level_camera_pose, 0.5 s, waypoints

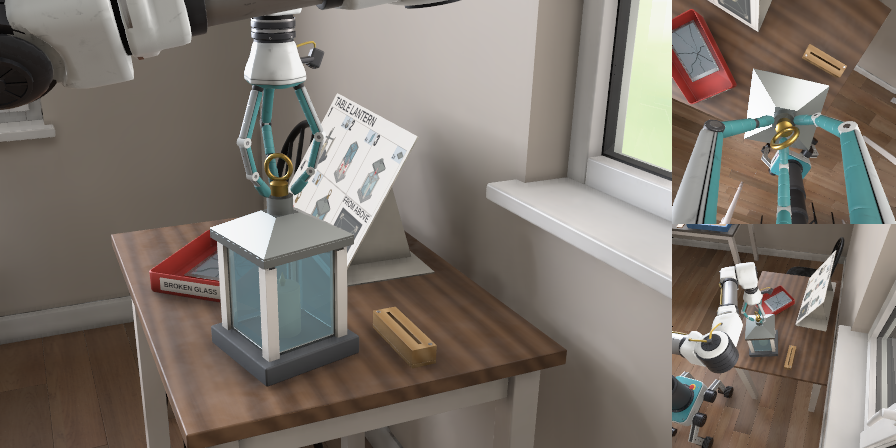R -85 343 1096, 0 100 0, 32 0 -95, 35, tips 0 -24 199, 20 12 200, -21 12 200. Base. Camera 605, 0 35 94, 100 1 0
R479586524500600500532500405035t500500500i500500500m500500500 B500500500

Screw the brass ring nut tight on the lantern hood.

R479586524500600500531500405022t500507501i495497500m506496500
